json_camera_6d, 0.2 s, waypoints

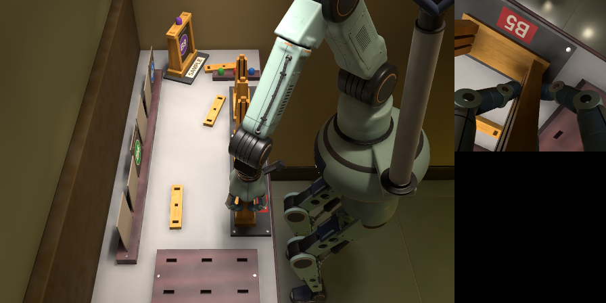R 47 135 1206, -1 58 82, -1 82 -58, 17, tips 0 -20 146, 13 8 145, -13 8 145. Base. Camera 1095, -1 -66 -75
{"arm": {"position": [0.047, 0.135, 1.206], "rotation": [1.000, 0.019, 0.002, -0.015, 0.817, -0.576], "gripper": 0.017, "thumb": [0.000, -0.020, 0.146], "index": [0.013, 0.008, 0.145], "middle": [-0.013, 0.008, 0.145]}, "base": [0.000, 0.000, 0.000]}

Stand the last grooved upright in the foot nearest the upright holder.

{"arm": {"position": [0.047, 0.145, 1.217], "rotation": [1.000, 0.019, 0.002, -0.014, 0.817, -0.576], "gripper": 0.002, "thumb": [0.000, -0.013, 0.143], "index": [0.013, 0.003, 0.144], "middle": [-0.013, 0.004, 0.145]}, "base": [0.000, 0.000, 0.000]}
